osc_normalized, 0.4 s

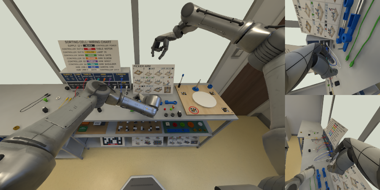R 732 -113 1262, -21 30 -93, 62 78 11, 17, tips 15 27 134, 17 74 135, 7 47 80, -11 43 71. L 654 50 897, -1 76 -65, -100 -1 1, 12, tips 15 -31 134, 17 -70 135, 6 -47 81, -11 -43 71. Base. Camera 140 -5 1500, 72 -2 -70, -3 -100 0

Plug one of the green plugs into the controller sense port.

[-0.004, -0.057, 0.002, 0.021, 0.050, -0.012, 0.67, 0.000, 0.000, 0.000, 0.000, 0.000, 0.000, 0.000, 0.000, 0.000, 0.000, 0.000, 0.000, -0.002, 0.000, -0.235, 0.000, 0.000, 0.000, 0.76, 0.000, 0.000, 0.000, 0.000, 0.000, 0.000, 0.000, 0.000, 0.000, 0.000, 0.000, 0.000, 0.000, 0.000, 0.000]
